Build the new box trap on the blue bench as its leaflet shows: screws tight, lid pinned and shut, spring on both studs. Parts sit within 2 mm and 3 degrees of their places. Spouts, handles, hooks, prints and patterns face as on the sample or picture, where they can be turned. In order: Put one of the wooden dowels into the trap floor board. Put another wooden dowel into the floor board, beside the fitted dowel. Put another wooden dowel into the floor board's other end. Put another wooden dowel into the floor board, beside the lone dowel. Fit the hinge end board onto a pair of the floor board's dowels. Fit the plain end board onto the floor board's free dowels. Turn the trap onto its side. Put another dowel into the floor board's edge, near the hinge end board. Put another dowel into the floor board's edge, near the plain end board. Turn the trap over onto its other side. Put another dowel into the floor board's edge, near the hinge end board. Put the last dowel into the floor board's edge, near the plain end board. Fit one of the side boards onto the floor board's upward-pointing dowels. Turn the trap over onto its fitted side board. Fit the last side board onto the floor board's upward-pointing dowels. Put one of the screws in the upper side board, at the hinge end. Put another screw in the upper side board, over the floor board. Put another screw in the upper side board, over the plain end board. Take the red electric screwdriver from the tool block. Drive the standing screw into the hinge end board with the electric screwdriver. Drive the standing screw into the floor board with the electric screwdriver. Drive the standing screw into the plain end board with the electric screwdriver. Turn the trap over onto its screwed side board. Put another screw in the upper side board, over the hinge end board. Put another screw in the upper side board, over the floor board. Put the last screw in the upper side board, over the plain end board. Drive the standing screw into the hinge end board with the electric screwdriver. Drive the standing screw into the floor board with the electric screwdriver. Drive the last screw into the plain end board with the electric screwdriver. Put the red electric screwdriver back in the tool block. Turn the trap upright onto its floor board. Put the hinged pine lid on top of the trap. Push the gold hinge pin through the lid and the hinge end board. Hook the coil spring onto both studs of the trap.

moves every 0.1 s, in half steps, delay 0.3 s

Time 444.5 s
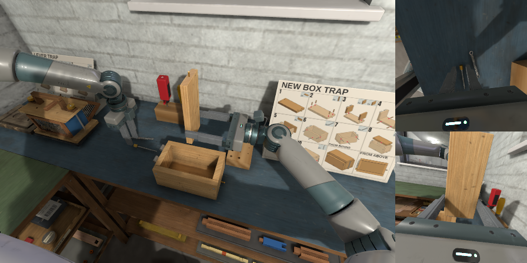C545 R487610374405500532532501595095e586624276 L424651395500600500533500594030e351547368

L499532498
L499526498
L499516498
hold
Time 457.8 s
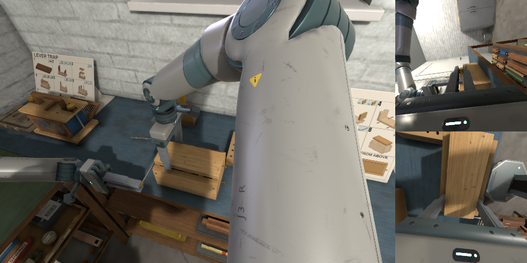C545 R471635360500600500467500406095e519521306 L447636332596500472500600500012e314595323

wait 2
L505498509
L508498516
L511498528e517496518
R502516493499498498500 L513498532
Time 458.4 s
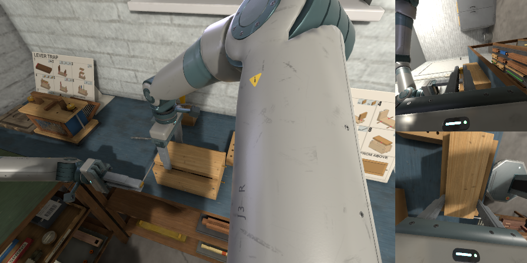C545 R471635360500600500467500406095e519521306 L447636332596500472500600500012e314595323

L512498536
L512498536
L512498534
L512498534
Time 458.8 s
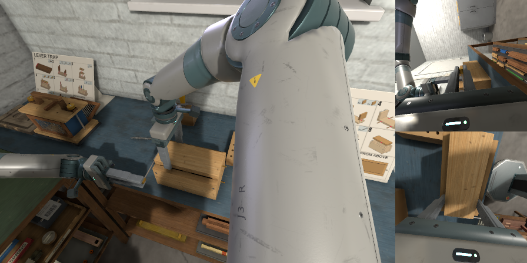C545 R471635360500600500467500406095e519521306 L449636336596500472500600500012e316595325

L511498532
L513498532
L512498530
L511498526
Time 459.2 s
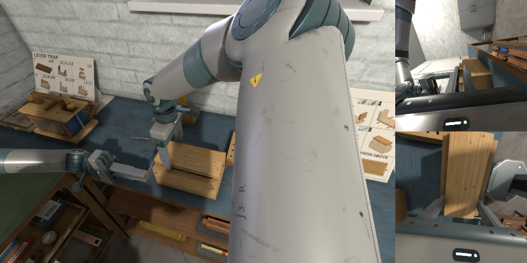C545 R471635360500600500467500406095e519521306 L450636341596500471500600500012e319595328

hold
R503516491
L501498504
hold
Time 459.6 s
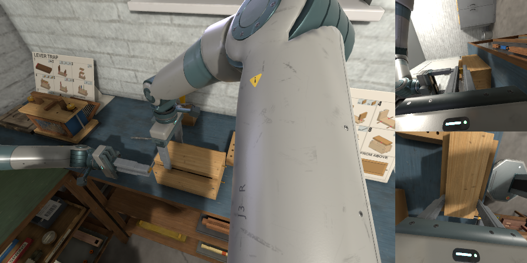C545 R471635360500600500467500406095e519521306 L452636346596500472500600500012e321595330

hold
L497498497
L494498489500500500500
L490498482
L489498480500502500500
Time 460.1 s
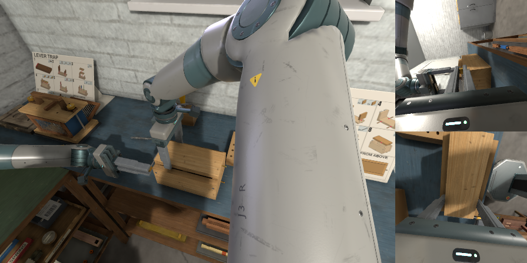C545 R471635360500600500467500406095e519521306 L452636346596500472500600500012e322595330

L492498490
R504516494 L496498501
L502498512
L504498518
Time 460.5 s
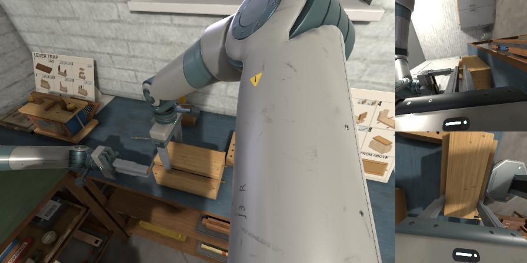C545 R471635360500600500468500405095e519521306 L451636344596500471500600499012e321595329

L505500521
L505498521
L506498517
L504498511
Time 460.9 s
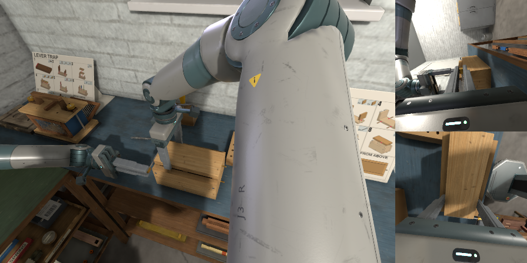C545 R471635360500600500467500406095e518521306 L451636346595500470500600499012e321595330

hold
hold
hold
L503498508
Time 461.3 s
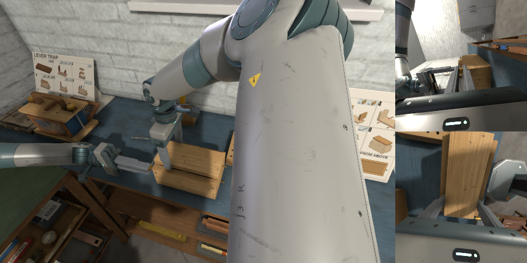C545 R471635360500600500467501406095e518521306 L452636348595500470500600499012e323595331

L504498513
L506498519e515496512
L508498525
L511498526
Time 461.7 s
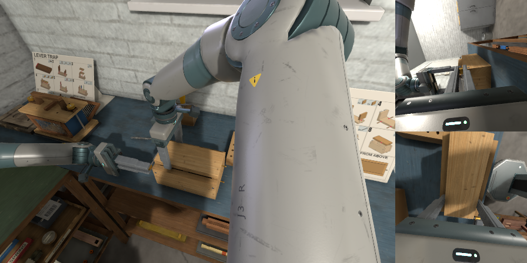C545 R471635360500600501467501406095e519521306 L452636348595500470500600499012e323595331

L511498526
L510498522
L509498520
hold
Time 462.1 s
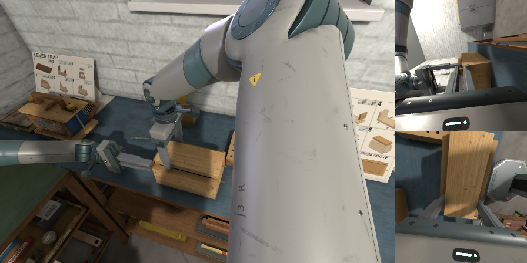C545 R471636360500600501467501406095e519521306 L453636351595500470500600499012e325595333

hold
hold
L503498509
hold
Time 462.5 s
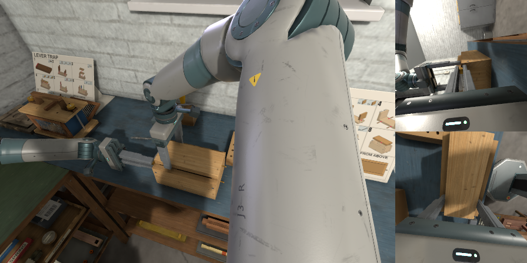C545 R471636360500600501466501406095e519521306 L454636353595500470500600499012e327595334

hold
R503510491499496498500 L503498503500498500500
R502506493499498498500 L501498497500500500500
R502502493 L501498496
R503498495499500498500 L501498496500500500512
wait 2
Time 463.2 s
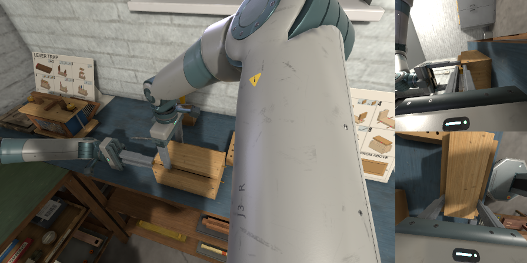C545 R472636360500600501466501406095e519521306 L454636353595500470500600500012e327595334

hold
hold
hold
hold
hold
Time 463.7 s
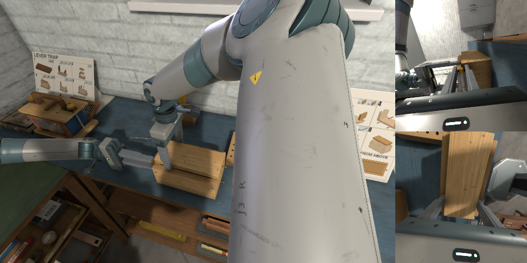C545 R472636360500600501465501406095e519521306 L454636353595499470500600499024e327595334

R503498497500500500518
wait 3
R499500498
hold
hold
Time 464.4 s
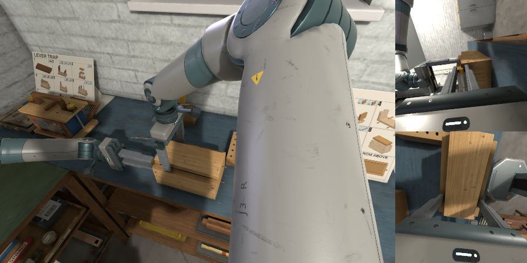C545 R472635360500600501465501406113e519521306 L454636353595499470500600499024e327595334

hold
R501488497 L488498502
R501478497e494490496 L472498505
R501460497 L453494505
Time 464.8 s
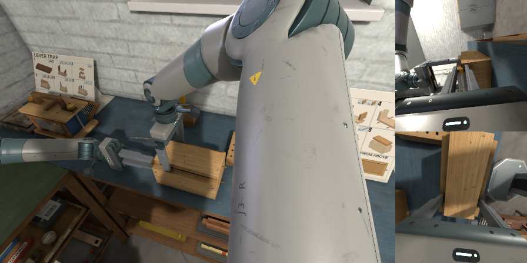C545 R472636360500600500465501406113e519521306 L454636353595499470500600499024e327595334

R501450496 L440488497
R501450496 L423476478
R501460497 L407464457
R501476497 L399456443
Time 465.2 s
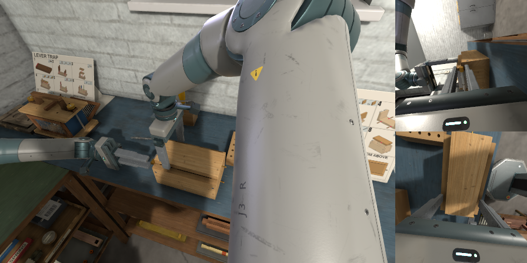C545 R472633360500600501465501406113e518519305 L450636354595500470500600499024e324594332

L399454439e419448435
L419462449e440458448
L445472464e460472463
L472484480
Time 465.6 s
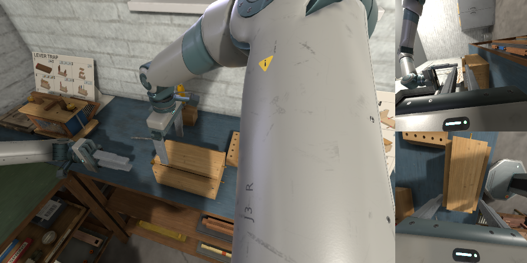C545 R472626360500600501465501406113e519515303 L433630348595500470500600500024e313589324

hold
R501498497
hold
hold
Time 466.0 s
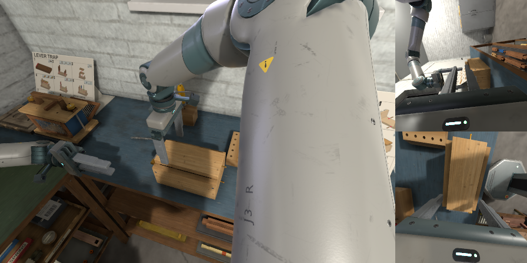C545 R472626360500600500465501406113e519515303 L424626343595500470500600499024e304583316

B500504500
B500515500
R499498498 B500530500
L494500500500500500500 B500542500
B500548500
